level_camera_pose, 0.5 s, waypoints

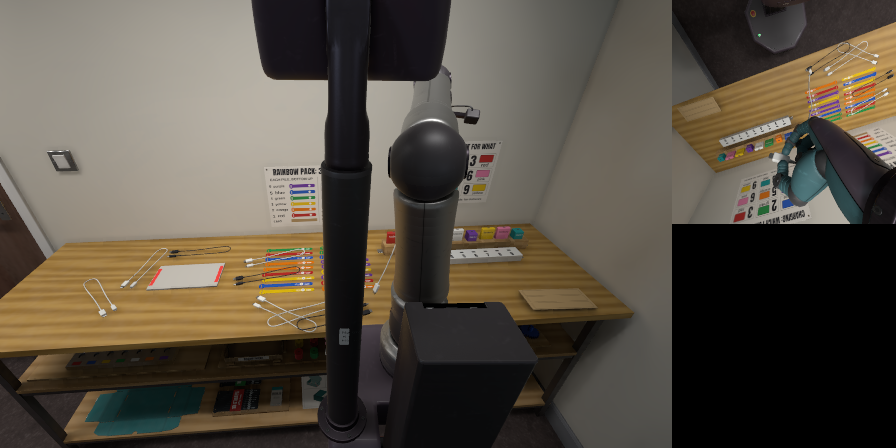R 308 284 806, 69 44 57, -43 89 -17, 2, tips 17 35 107, 19 58 108, 7 45 63, -10 43 56, -22 42 51. Base. Camera 823, 0 52 85, 100 0 0
R577571452569544557457589483002t500500500i500500500m500500500r500500500l500500500 B500500500

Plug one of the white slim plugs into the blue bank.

R576571451569544557458589483000t503518489i504482487 B500496500
